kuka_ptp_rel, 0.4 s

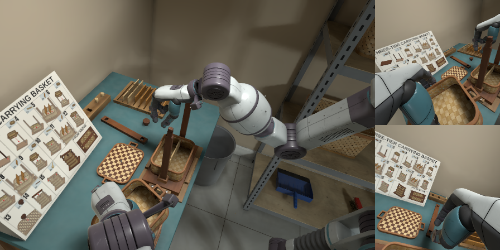R joints 30 14 -15 120 2 -91 35, 671 -158 181, 14 9 -99, 96 -24 12, 3, tips 21 41 153, 24 75 155, 9 55 93. L joints 75 63 -77 112 77 -42 27, 628 182 185, -15 -31 -94, -90 44 0, 119, tips 23 24 147, 30 -117 154, 6 -115 154. Torso joints 542. Base. Camera 487 456 795, 10 -71 -69, -95 -28 15

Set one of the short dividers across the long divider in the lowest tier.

R: PTP_REL {A1 3.76, A2 4.19, A3 4.71, A4 -5.78, A5 5.23, A6 2.16, A7 -5.21}
L: PTP_REL {A1 -0.01, A2 0.00, A3 0.01, A4 -0.08, A5 0.11, A6 0.03, A7 -0.13}
L: GRIP(104.7)
